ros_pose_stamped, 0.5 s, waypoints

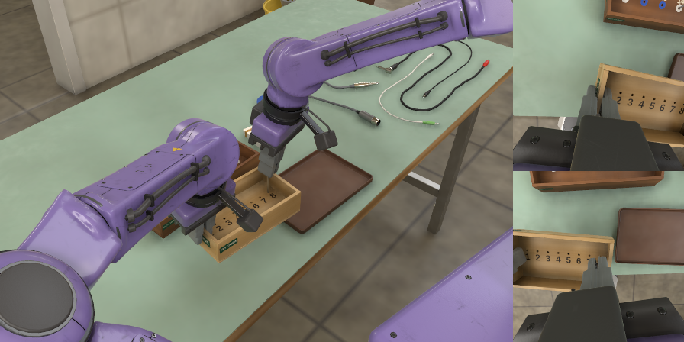R 514 -17 174, 19 7 -98, 34 -94 0, 3. L 492 138 130, 26 -5 -96, 12 -99 8, 10. Camera -18 389 734, 62 -44 -65, -59 -81 -1
right_pose: {position: {x: 0.5138, y: -0.0169, z: 0.1742}, orientation: {x: -0.980, y: -0.170, z: -0.102, w: 0.018}}
right_gripper: {position: 0.0029}
left_pose: {position: {x: 0.4923, y: 0.1381, z: 0.1303}, orientation: {x: 0.989, y: 0.064, z: 0.132, w: 0.033}}
left_gripper: {position: 0.0101}

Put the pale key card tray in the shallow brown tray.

right_pose: {position: {x: 0.5132, y: -0.0167, z: 0.1642}, orientation: {x: -0.980, y: -0.170, z: -0.102, w: 0.018}}
right_gripper: {position: 0.0000}
left_pose: {position: {x: 0.4921, y: 0.1378, z: 0.1314}, orientation: {x: 0.988, y: 0.064, z: 0.132, w: 0.037}}
left_gripper: {position: 0.0000}
